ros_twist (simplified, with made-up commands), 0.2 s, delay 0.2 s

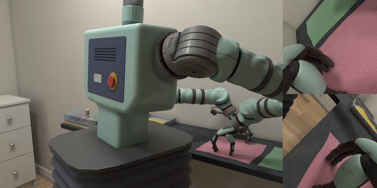R 404 -51 13, 0 1 -100, -22 97 1, 50, tips 12 8 104, 18 70 105, 4 71 105. L 568 -9 13, 0 0 -100, -31 95 0, 50, tips 12 -8 104, 18 -70 105, 3 -71 106. Base. Camera -408 -678 429, 55 81 -18, 82 -57 -2

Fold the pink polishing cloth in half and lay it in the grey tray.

right_twist: {linear: {x: 0.000, y: 0.003, z: -0.011}, angular: {x: 0.00, y: 0.00, z: 0.00}}
right_gripper: {position: 0.049}
right_thumb: {thumb_x: 0.000, thumb_y: 0.000, thumb_z: 0.000}
right_index: {index_x: 0.000, index_y: 0.000, index_z: 0.000}
right_middle: {middle_x: 0.000, middle_y: 0.000, middle_z: 0.000}
left_twist: {linear: {x: 0.001, y: -0.003, z: -0.012}, angular: {x: 0.00, y: 0.00, z: 0.00}}
left_gripper: {position: 0.050}
left_thumb: {thumb_x: 0.000, thumb_y: 0.000, thumb_z: 0.000}
left_index: {index_x: 0.000, index_y: 0.000, index_z: 0.000}
left_middle: {middle_x: 0.000, middle_y: 0.000, middle_z: 0.000}
cmd_vel: {linear: {x: 0.000, y: 0.000}, angular: {z: 0.00}}
